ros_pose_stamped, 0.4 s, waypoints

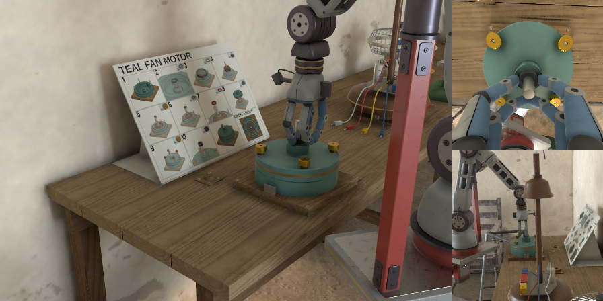R 638 168 127, 0 0 -100, 60 -80 0, 28, tips 19 -20 147, 18 23 147, -18 7 142, -18 -7 142. Base. Camera -348 608 530, 90 -23 -38, -26 -97 0
pose: {position: {x: 0.6383, y: 0.1684, z: 0.1274}, orientation: {x: -0.950, y: -0.314, z: -0.002, w: 0.000}}
gripper: {position: 0.0275}
thumb: {thumb_x: 0.0188, thumb_y: -0.0203, thumb_z: 0.1467}
index: {index_x: 0.0184, index_y: 0.0232, index_z: 0.1471}
middle: {middle_x: -0.0184, middle_y: 0.0070, middle_z: 0.1419}
ring: {ring_x: -0.0184, ring_y: -0.0071, ring_z: 0.1418}
base: {forward: 0.0000, left: 0.0000, turn_left: 0.000}

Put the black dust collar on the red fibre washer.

pose: {position: {x: 0.6365, y: 0.1674, z: 0.1750}, orientation: {x: -0.952, y: -0.307, z: -0.005, w: 0.001}}
gripper: {position: 0.0331}
thumb: {thumb_x: 0.0188, thumb_y: -0.0242, thumb_z: 0.1467}
index: {index_x: 0.0184, index_y: 0.0262, index_z: 0.1465}
middle: {middle_x: -0.0184, middle_y: 0.0106, middle_z: 0.1417}
ring: {ring_x: -0.0184, ring_y: -0.0107, ring_z: 0.1416}
base: {forward: 0.0000, left: 0.0001, turn_left: 0.000}
